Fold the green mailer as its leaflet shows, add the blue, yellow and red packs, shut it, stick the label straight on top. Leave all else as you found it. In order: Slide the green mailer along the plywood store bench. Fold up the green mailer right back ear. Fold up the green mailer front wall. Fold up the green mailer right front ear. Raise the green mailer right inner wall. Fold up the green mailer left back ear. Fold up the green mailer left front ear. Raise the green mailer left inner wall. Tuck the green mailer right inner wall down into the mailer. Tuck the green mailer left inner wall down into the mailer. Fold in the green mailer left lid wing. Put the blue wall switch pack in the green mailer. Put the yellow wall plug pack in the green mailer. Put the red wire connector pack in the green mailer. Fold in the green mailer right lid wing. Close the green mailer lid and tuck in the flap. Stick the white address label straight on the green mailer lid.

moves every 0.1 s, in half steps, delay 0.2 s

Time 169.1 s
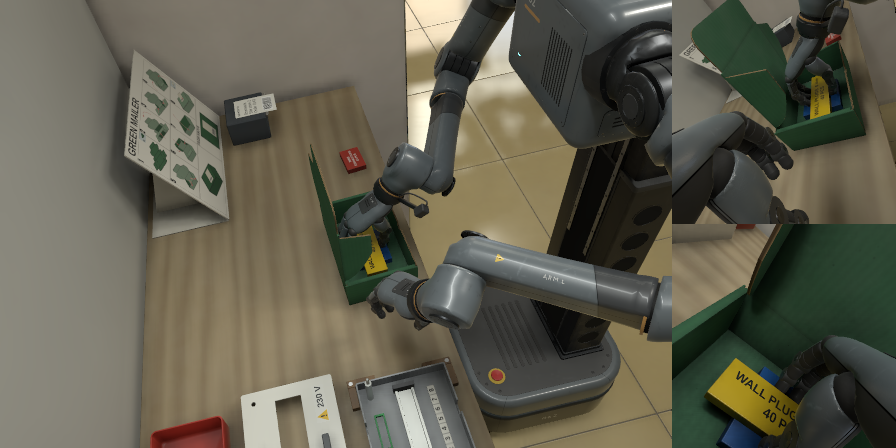C549 R489736437500600500403500476043t517515624i526574625m506575624r485574621e548688527 L505711379498600503567503426042t517482623i526424625m506424625r485424621e602643332

R500470500t500494500i501508500m500508500r499508500
R500490500
hold
hold
R506458501t500498500i500502500m500502501r500502500
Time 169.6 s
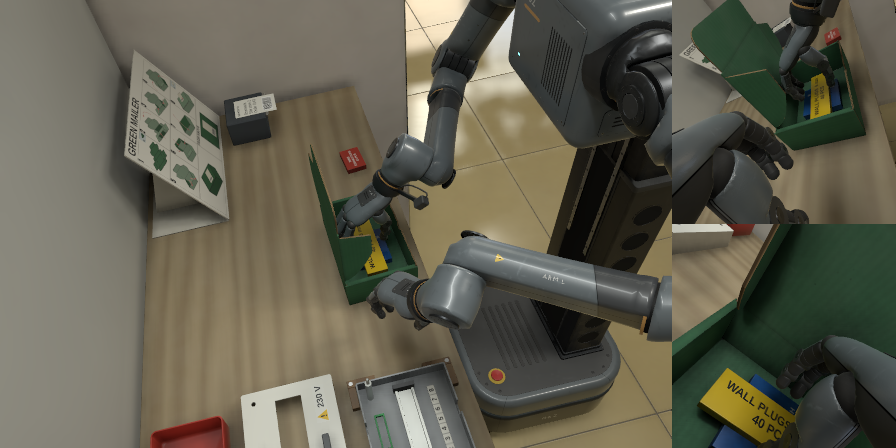C549 R489730438501600500403500476057t517510624i527583625m506583624r484584621e546687528 L505711379498600503567503426042t517482623i526424625m506424625r485424621e602643332

R513418508t500493500i501507500m500507501r499507500
R523426525t500488500i501512500m500512500r499512500
R528456548t500490500
R509488572502498500500e519484567
R484508589e520474579
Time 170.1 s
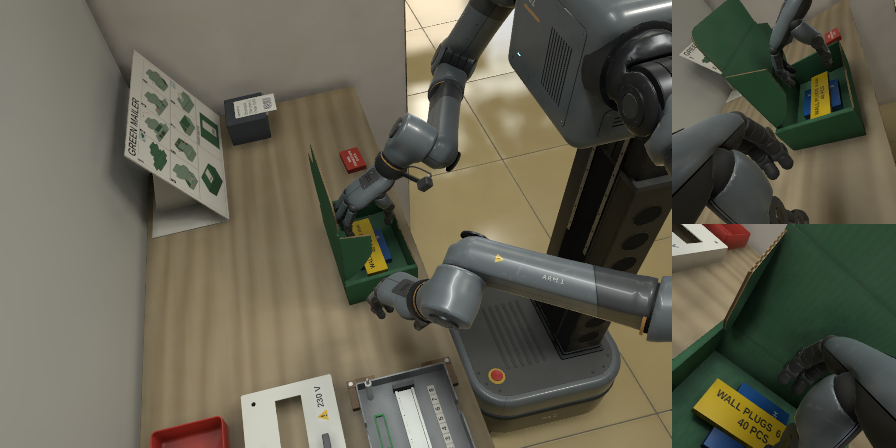C549 R491719439500600499403500476067t517505624i527588625m506589625r484589621e547687530 L504711379498600503567503426042t517482623i526424625m506424625r485424621e602643332

R469508597e522468581
R463498596e520462575
R462492594500498500500e517458571
R466492592e519454569
R471494595500498500500
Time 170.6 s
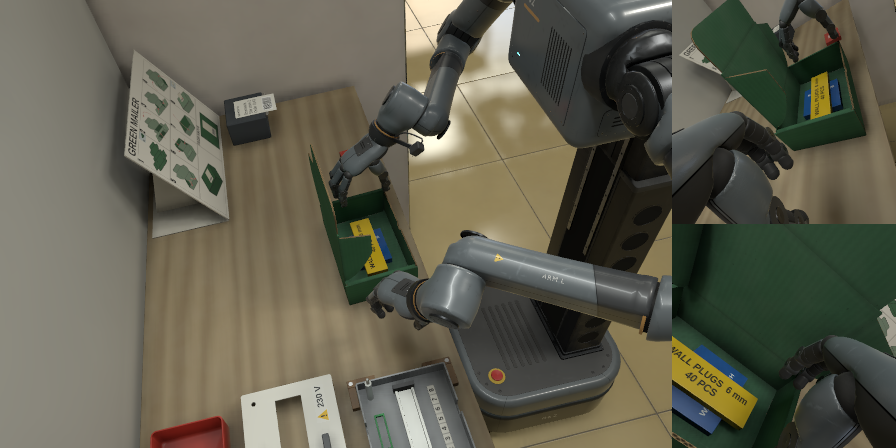C549 R489717460500600500403500475083t517497624i528596625m506596624r483597621e553680549 L504711379498600503567503426042t517482623i526424625m506424625r485424621e602643332

R475496598
R483504601
R491512600500498500500
R499522599
R504534593
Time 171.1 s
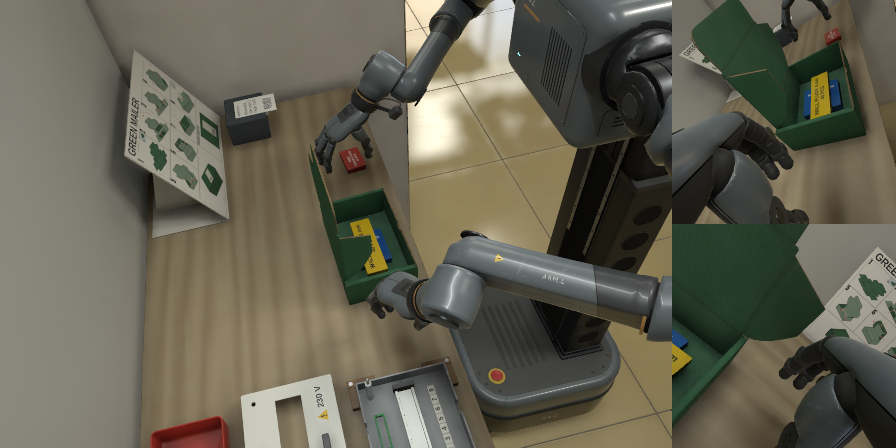C549 R481716486501600500404501473083t517497624i528596625m506596624r483597621e560666567 L505711379498600503567503426042t517482623i526424625m506424625r485424621e602643332

R506554579
R508566560e529490508
R506546533
hold
R500502500
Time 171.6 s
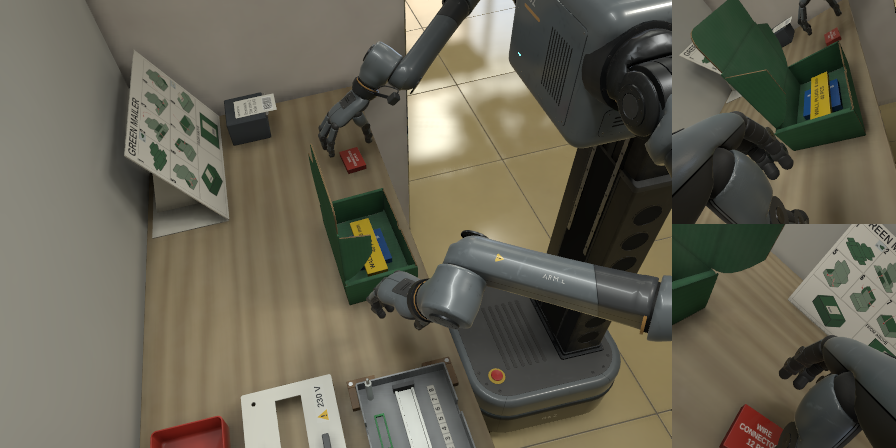C549 R482728511501600500404501472083t517497624i528596625m506596624r483597621e571656575 L505711379498600503567503426042t517482623i526424625m506424625r485424621e602643332

hold
hold
hold
R500518498t500505500i500495500m500495500r501494500
R503538496500498502500
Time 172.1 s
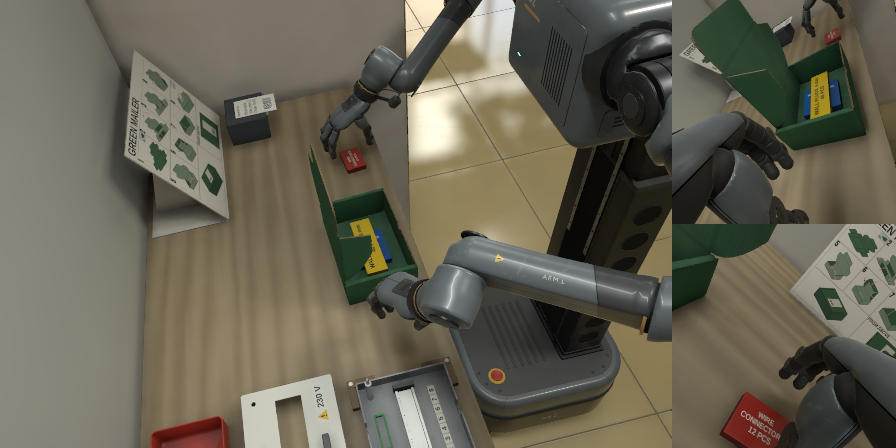C549 R482730513501600500404501472083t517497624i528596625m506596624r483597621e572656575 L505711379498600503567503426042t517482623i526424625m506424625r485424621e602643332

R502540498i500495500m500495500r501494500
R502534498500500500500t500504500i500495500m500495500r501494500
R500528498t500504500i500495500m500495500r501494500
R500524500t500504500i500495500m500495500r501494500
R500514500t500504500i500495500m500495500r500495500
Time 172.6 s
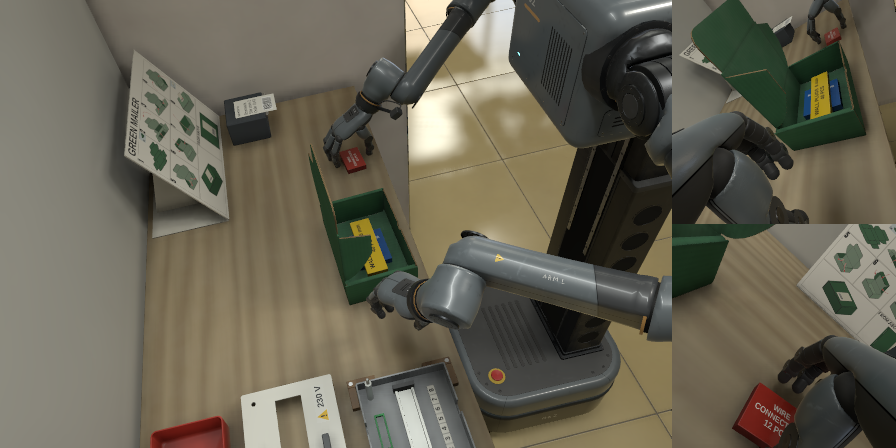C549 R482738512500600500404500471070t517503624i527589625m506590624r484588621e573661572 L505711379498600503567503426042t517482623i526424625m506424625r485424621e602643332

Rt500504500i500495500m500495500r500495500
Rt500504500i500495500m500495500r500495500
Rt500504500i500495500m500495500r500495500
Rt500504500i500495500m500495500r500495500
R500500500t500504500i500495500m500495500r500495500
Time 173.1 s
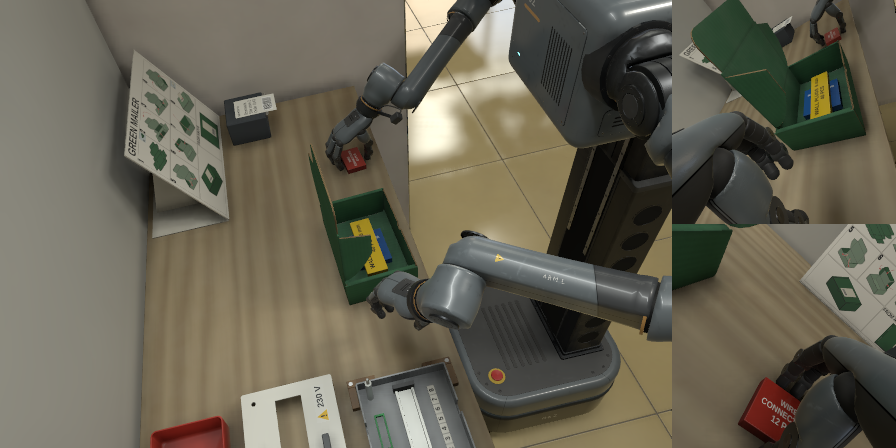C549 R482741512500600500404500471058t517508624i527582625m506583624r484581621e573663571 L505711379498600503567503426042t517482623i526424625m506424625r485424621e602643332

Rt500504500i500495500m500495500r500495500
Rt500505500i500495500m500495500r500496500
Rt500499500i500501500m500495500r500501500
Rt500502500i500499500m500501500r500500501
Rt500508499i500496499m500500499r500499500
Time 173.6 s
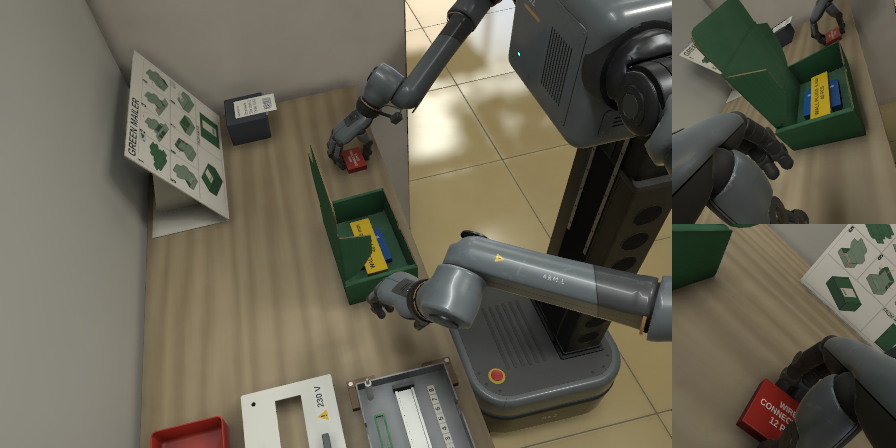C549 R482741512500600500404500471047t517511624i526575625m506575625r485574621e573663571 L505711379498600503567503426042t517482623i526424625m506424625r485424621e602643332

Rt501514499i499493499m500498499
Rt501515498i499493499m500496499r500497499
Ri499492499m500495500
Ri499491499
hold
Rm500496499r500498500
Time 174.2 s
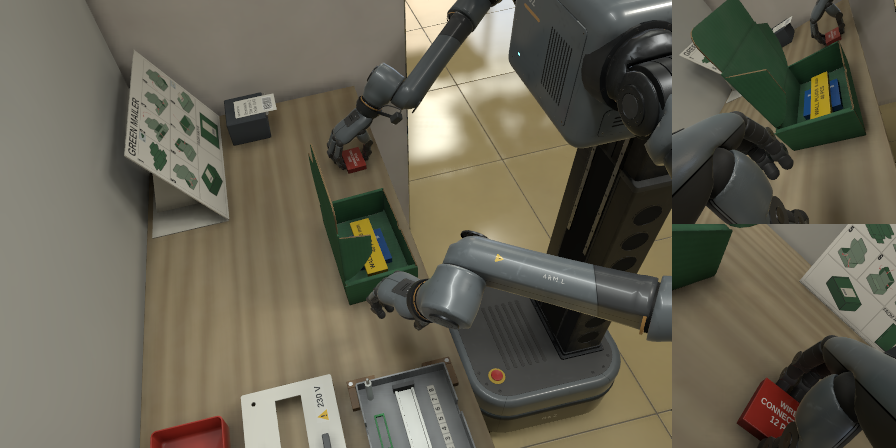C549 R482741512500600500404500471045t517513623i526575625m506575625r485574621e573663571 L505711379498600503567503426042t517482623i526424625m506424625r485424621e602643332

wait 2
R500484500
R500464498
R500440488
R502424470
R503430444
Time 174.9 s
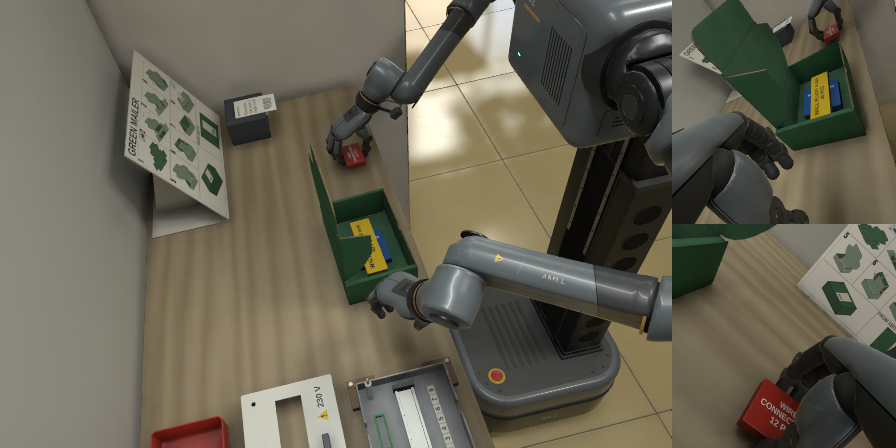C549 R482737512500600500404500471045t517513623i526574625m506574625r485574621e573661572 L505711379498600503567503426042t517482623i526424625m506424625r485424621e602643332

R507450418e470524484
R510470405500502498500e466546467
R517484401e469556456
R529486405500502500500e480556451
R538482410e486552450
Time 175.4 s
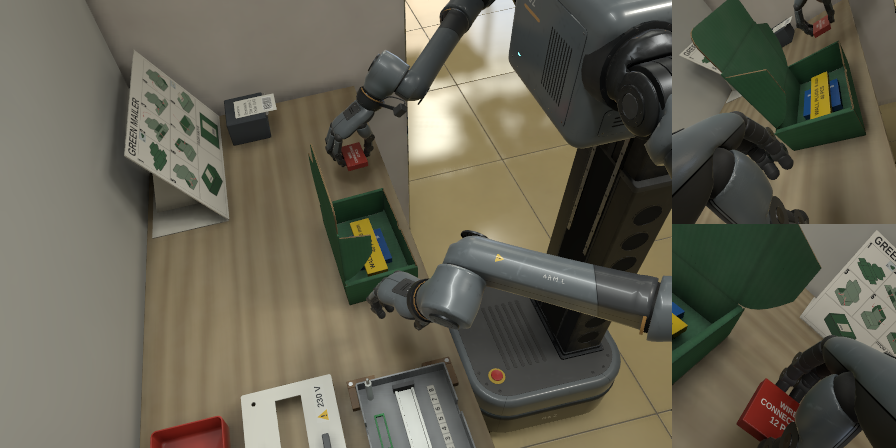C549 R484722493501600500404501473045t517513623i526574625m506574625r485574621e567664569 L505711379498600503567503426042t517482623i526424625m506424625r485424621e602643332

R532478409500502500500e475550444
R517474403e458548432
R503478402500502500500e450544423
R495484400
R493494398
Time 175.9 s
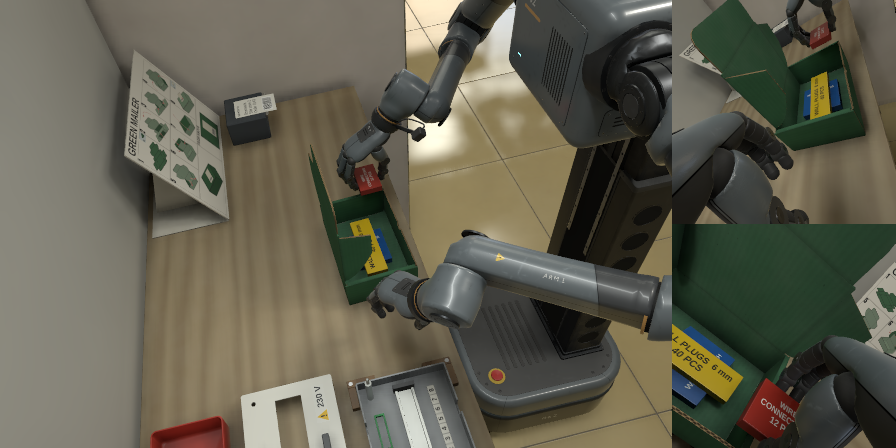C549 R491716467500600500403500475045t517513623i526574625m506574625r485574621e559678554 L505710379498600503567503426042t517482623i526424625m506424625r485424621e602643332

R495506400
R495532413498500500500
R497554429
R498560457e492506467
R498554484500502500500e499502490
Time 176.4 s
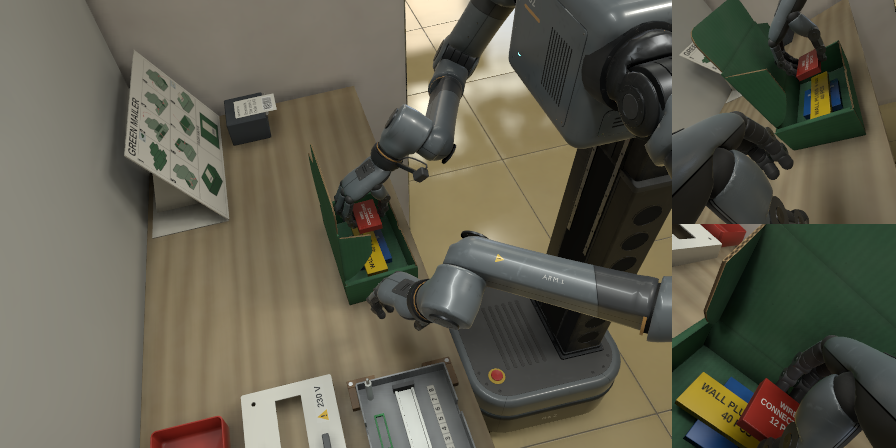C549 R489717443500600500403500475045t517513623i526574625m506574625r485574621e548687531 L505711379498600503567503426042t517482623i526424625m506424625r485424621e602643332

R498542500
R502532502
R502524502
R500520500
R500512500
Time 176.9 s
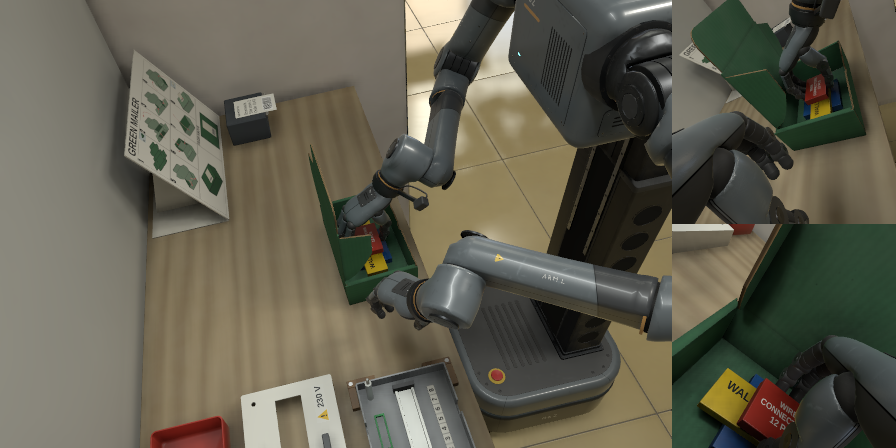C549 R489731437501600500403501476045t517513623i526574625m506574625r485574621e548688527 L505711379498600503567503426042t517482623i526424625m506424625r485424621e602643332

hold
R500504502
hold
Rt500511499i500495499m500497499
R500502502t500504500i500498500m500499500r500499500
Rt500499500i500501500m500501500r500501500
R500500502t500499500i500501500m500502500r500502500
R500496502t500499500i500502500m500502500r500503500
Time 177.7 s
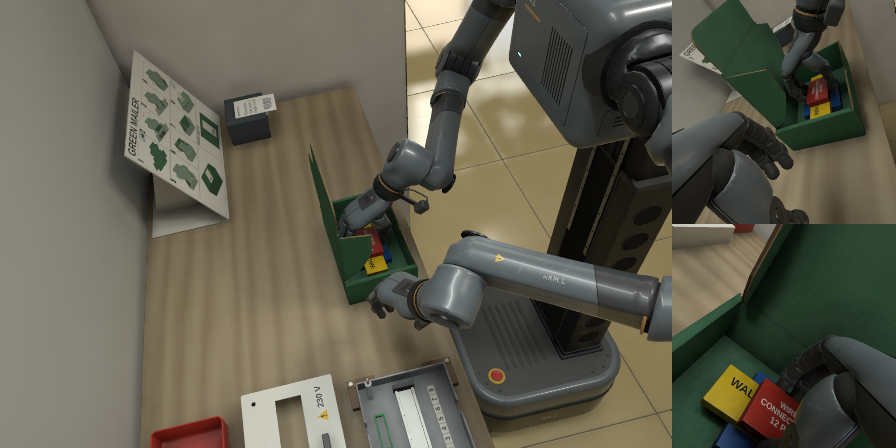C549 R489733437500600500403500476045t517513623i526574625m506574624r485574621e548688527 L505711379498600503567503426042t517482623i526424625m506424625r485424621e602643332

R500476500t500498500i500502500m500503500r500503500
R500460500t500495500i501507500m500507500r499507500
R500470500t500492500i501511500m500511500r499511500
Rt500496500
Rt500499500
hold
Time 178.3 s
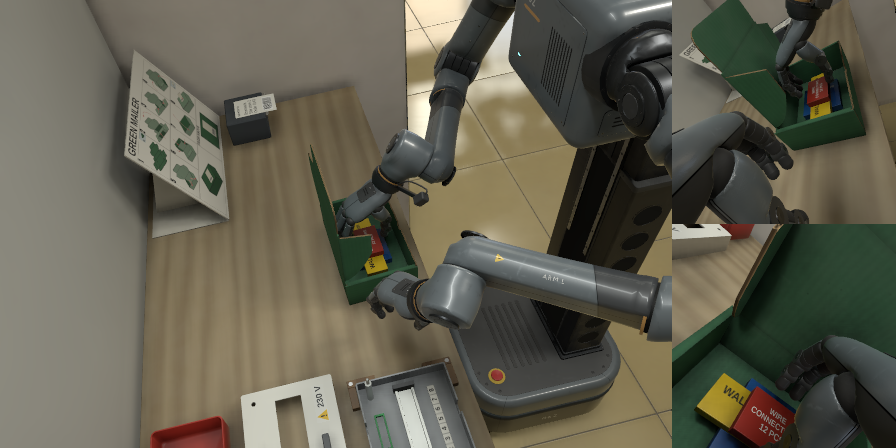C549 R489727437500600500403500476056t517508623i527580625m506581625r484580621e548688527 L505711379498600503567503426042t517482623i526424625m506424625r485424621e602643332

R502492502t500504500i500498500m500497500r500497500 L503502506500498500500t500498500i500502500m500503500r500503500
R505458511496500499500t500506500i499492500m500495500r500495500 L515508540498492500500t500495500i500505500m500505500r500506500
R507426525488500498500t500506500i499490500m500495500e502492533 L526516578498486500500m500505500
R503430551478500495500t500505500i500496500m500495500r500495500 L529518599500482500500t500496500i500504500m500504500
R498454574471500492500t500504500i500497500m500495500r500495500 L525516602500482500500t500497500m500501500
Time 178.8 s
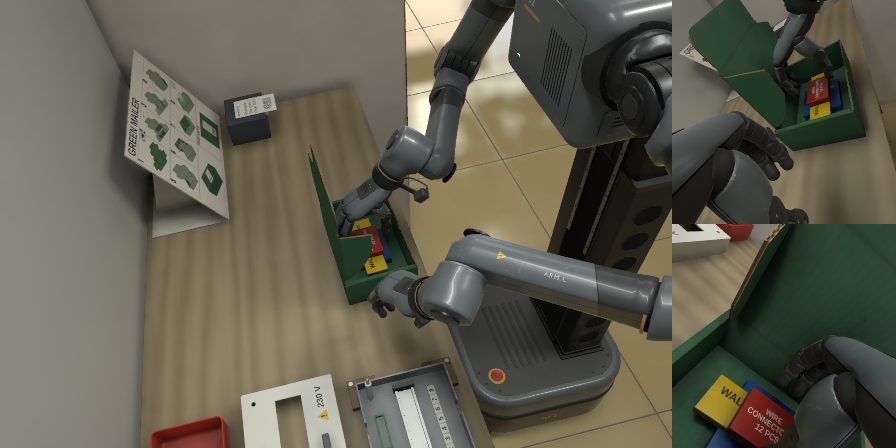C549 R489723438501600499403500476061t517508623i527585625m506585625r484585621e548688528 L506712382498600502569503427038t517481623i526426625m506426625r485426621e603644332

R491480586467500494500t500504500m500496500 L519520601500480500500t501487498i499507499m500504499
R483498586465500493500t500501500i500499500m500499500 L511522600500476500500t500499500i500501500m500501500
R478508588465500493500t500505500i500496500m500499500r500499500 L500520595500472500500i500499500
R472510589467500494500t500501500i500499500m500499500 L491514586498470500500m500498501
R462506594467500494500t500503500i500498500m500498500e526436578 L487506571498468500500m500499500
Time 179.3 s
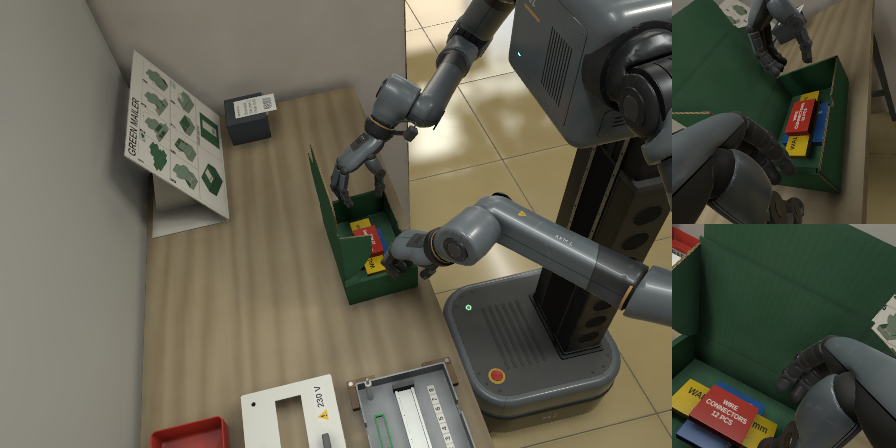C549 R488713456506596473403499476048t517514624i526578625m506579625r485578621e560682549 L512717409499600502581502442022t517471623i525433624m506431624r485429621e606666344

R452496593467500494500t499500500i500501500m500499500 L486496559498466500500
R440488585467500494500t499500500 L488492549498464500500
R430484574465500493500t500499500 L490488543498464500500
R419484550465500493500 L495486540498466500500
R412488529465502493500e436476498 L495486540500466500500
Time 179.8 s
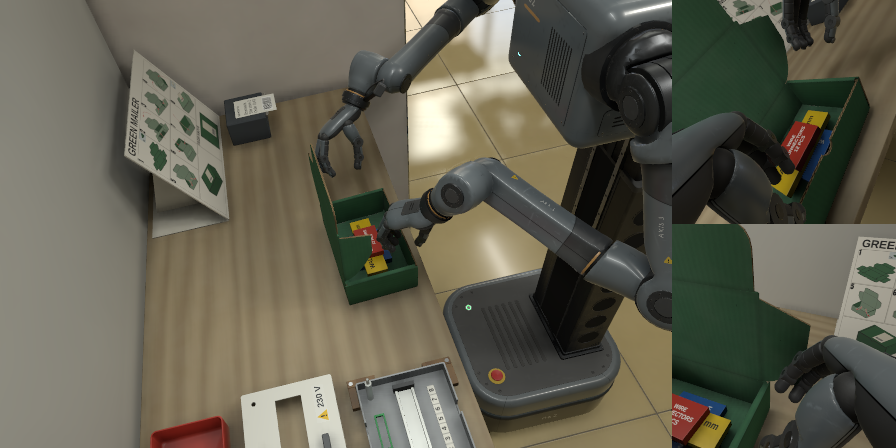C549 R479713477512584447403498475044t517516624i526576625m506577625r485578621e565665569 L509719426499600501594501466029t517476623i526430624m506430624r485429621e603685366

R413494505465502491500e444524466 L493488539500466500500
R420502481465500491500 L493492539498466500500
R431510457467498494500 L493504541498466498500
R442516434469500494500 L491516541500470498500e475512551
R468520417476500495500 L495512526500482500500e481506524
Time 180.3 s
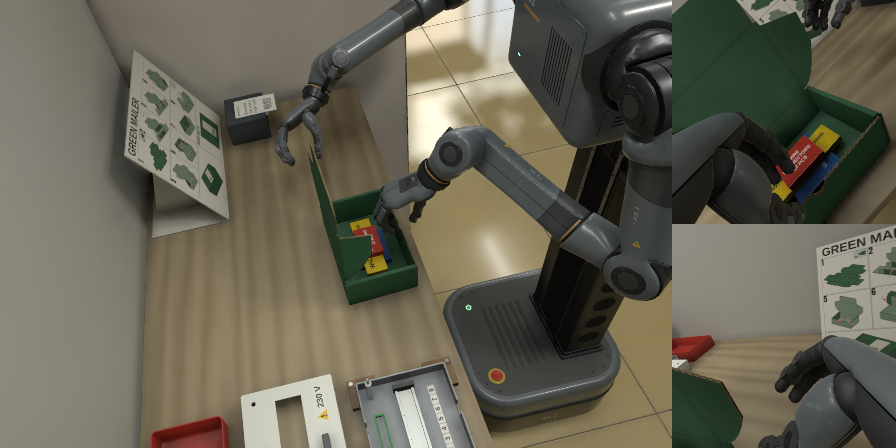C549 R457710485517562423403497476045t517516624i526577625m506577625r485578621e549663565 L507715437499600500600501499029t517476623i526430624m506430624r485429621e599692384

R491520412486500496500 L499504508
R504512442494500499500
R505504480
hold
hold
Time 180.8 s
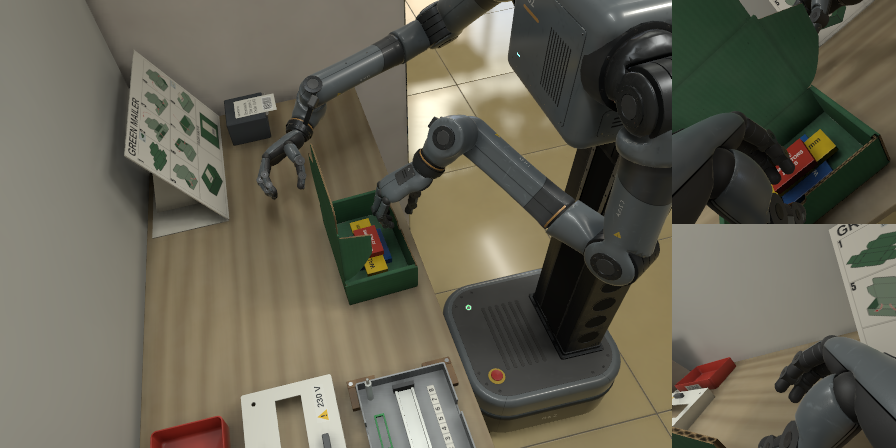C549 R447714465520542412403496476045t517516624i526577625m506577625r485578621e540675548 L506718444500600500598500517029t517476623i526430624m506430624r485429621e596694391

hold
R500500500
L500500498
R500500498 L501500496
hold
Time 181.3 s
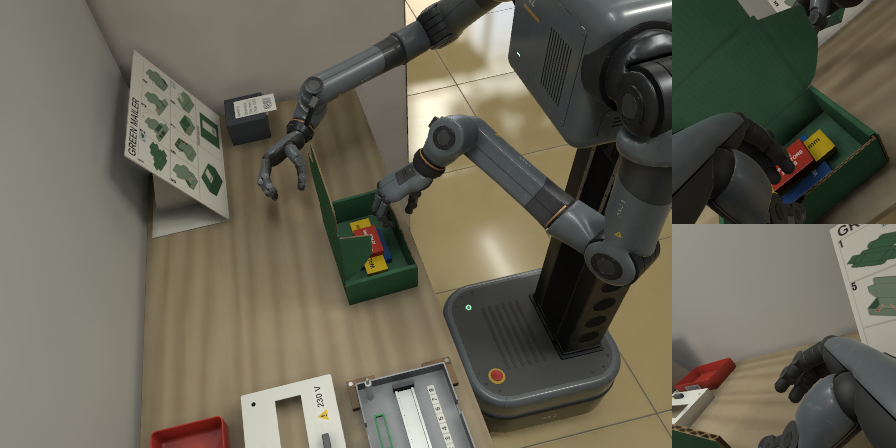C549 R447714465520542412403495476045t517516624i526577625m506577625r485578621e540675548 L506718444500600500599500517029t517476623i526430624m506430624r485429621e596694391

hold
hold
L500522500
L500544502
L500554502
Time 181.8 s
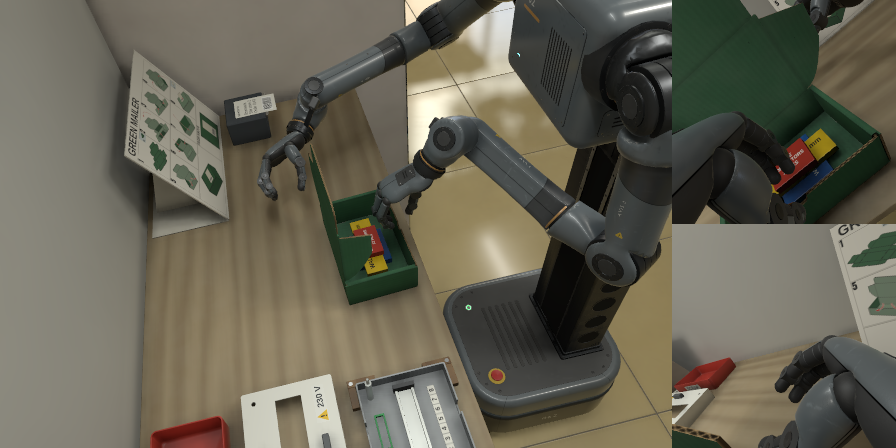C549 R447714465520542412403495476045t517516624i526577625m506577625r485578621e540675548 L506718444500600500599500517029t517476623i526430624m506430624r485429621e596694391

L500550502
L500532500
L500510500
hold
hold
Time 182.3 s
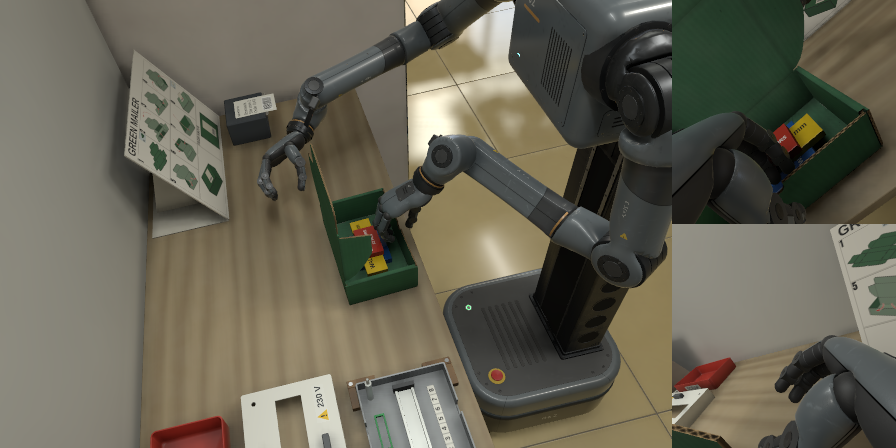C549 R447714465520542412403495476045t517516624i526577625m506577625r485578621e540675548 L506729444500600500599500517029t517476623i526430624m506430624r485429621e598694390

hold
hold
L500498502
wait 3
Lt500495500i500504500m500505500r501506500
hold
Li500504500m500505500r501506500
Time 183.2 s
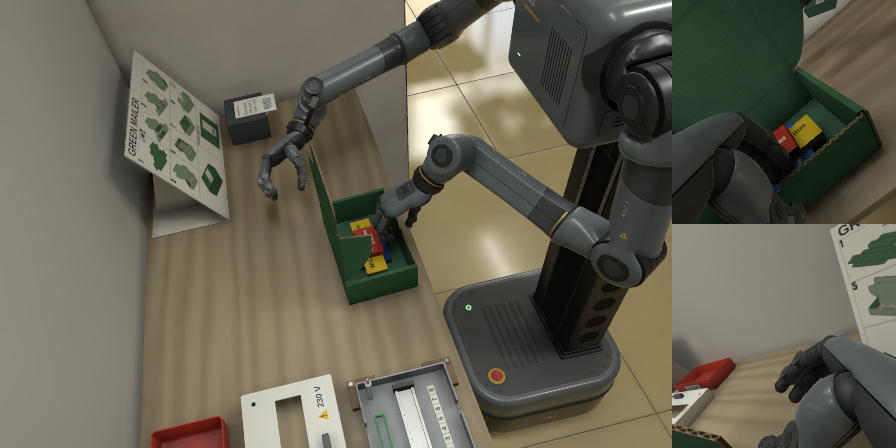C549 R447714465520542412403495476045t517516624i526577625m506577625r485578621e540675548 L506729444500600500599500517029t517476623i526430624m506430624r485429621e598694390

Lt500497500i500504500m500505500r501506500
Lt500497500i500504500m500505500r501506500
Lt500497500i500504500m500505500r501506500
L500500500t500496500i500504500m500505500r501506499
Lt500496500i500504500m500505500r501506499
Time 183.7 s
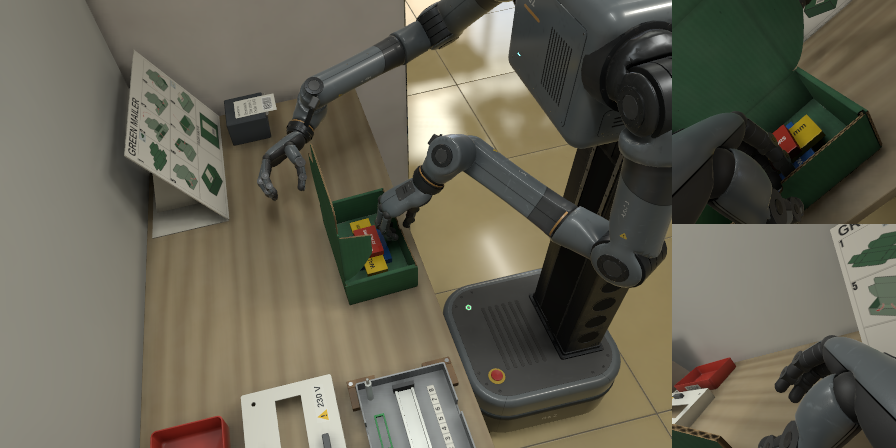C549 R447714465520542412403495476045t517516624i526577625m506577625r485578621e540675548 L506729444500600500599500517017t517470623i525436624m506438625r486439621e598694390

Lt500496500i500504500m500505500r501506500
Lt500496500i500505500m500505500
Lt500496500i500505500m500505500r500499500
Lt500496500i500505500
Lt500496500i500505500m500500499
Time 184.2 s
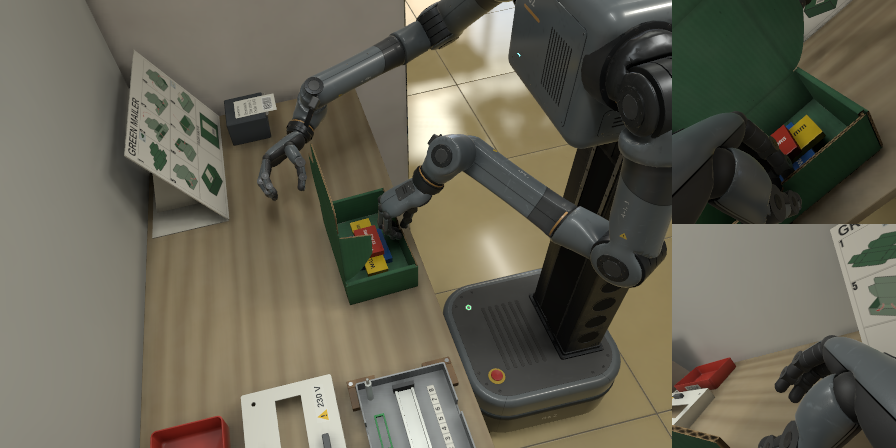C549 R447714465520542412403495476045t517516624i526577625m506577625r485578621e540675548 L506729444500600500599500517004t517465623i524442625m506445625r487447621e598694390

Lt501493498i500504498m500503498r500501500
Lt502480491i499511494m500507496r500503499
Lt504469484i499518491m500511495r500505498
Lt505467482i498520490m500512494r500505498
R502498502
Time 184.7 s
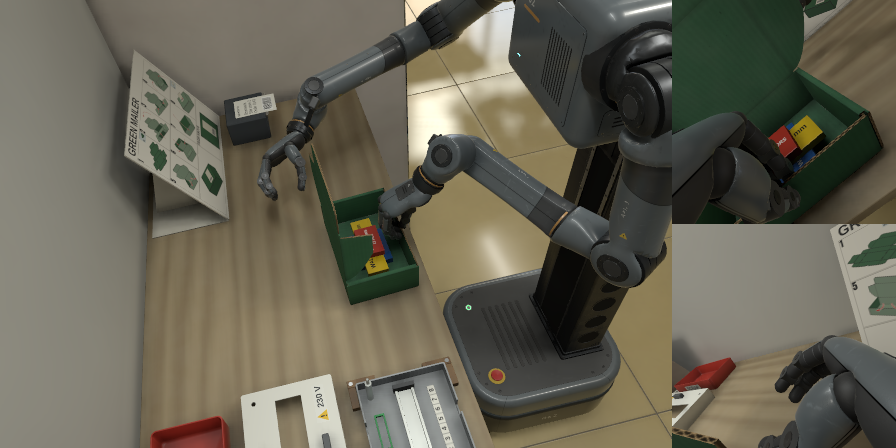C549 R447714465520542412403495476045t517516624i526577625m506577625r485578621e540675548 L506729444500600500599500517000t517461623i524446624m506447625r487447621e598694390

hold
hold
L500500500
hold
R502500502
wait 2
L500500500
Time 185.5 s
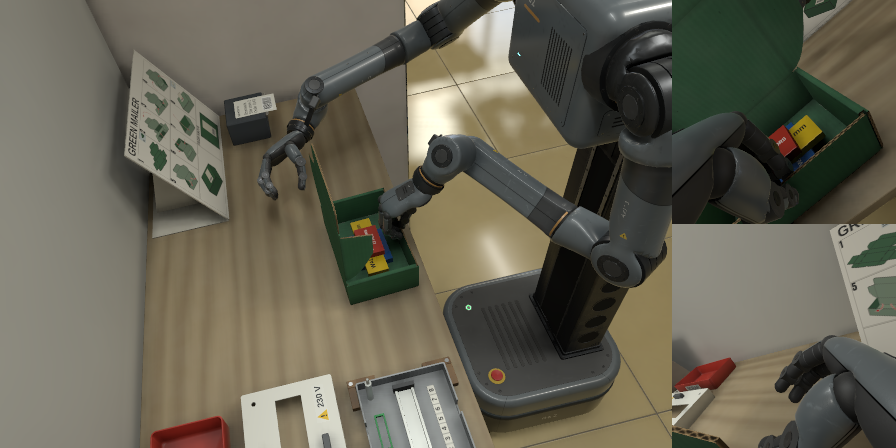C549 R447714465520542412403495476045t517516624i526577625m506577625r485578621e541675549 L506729444500600500599500517000t517460623i524446624m506447624r487448620e598694390

R502500502
hold
L500504500
L500510500
L500516500
R500502502 L500524500
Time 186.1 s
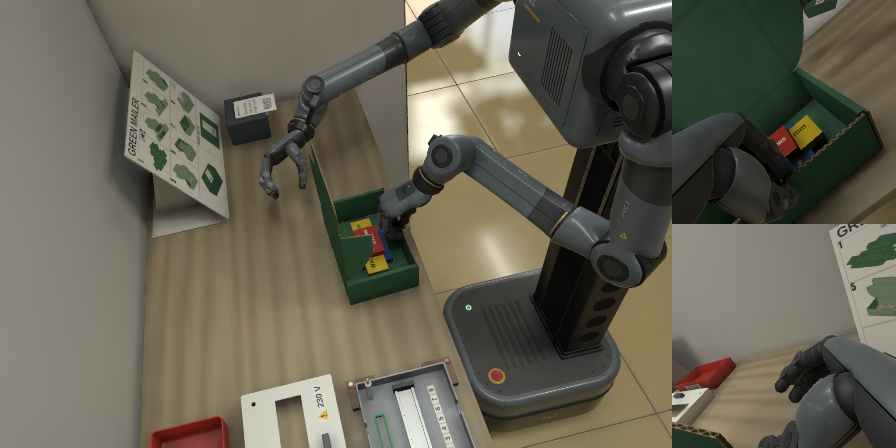C549 R447714466520542412403495476045t517516624i526577625m506577625r485578621e541675549 L506729444500600500599500517000t517460623i524446624m506447624r487448620e598694390

L500526500
R498502502500502500500 L502526500
hold
hold
R496502501
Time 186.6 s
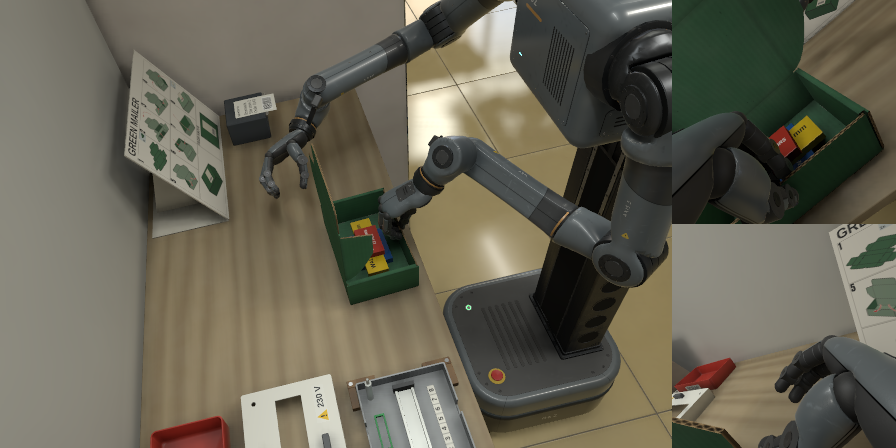C549 R448713466519542411403495476045t517516624i526577625m506577625r485578621e541675549 L505730444499600500599501517000t517460622i524447624m506448624r487449620e598694390

R505502509
R524504519
R537502523
R544502520e538492533
R547502508
R549504494t500499500
